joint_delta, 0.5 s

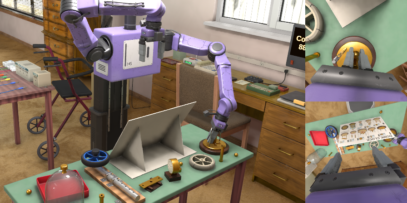R joints 153 41 58 109 100 111 -160, 395 -152 509, 0 0 -100, 0 100 0, 94. L joints 87 37 52 78 103 63 -122, 493 206 50, -20 -24 -95, -75 66 0, 19. Torso joints 830. Base. Camera 1534 -1184 884, -69 64 -35, 66 75 6

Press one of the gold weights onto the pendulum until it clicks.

R494493499489500500495500 L482489503476505498489481 T499 B500500500
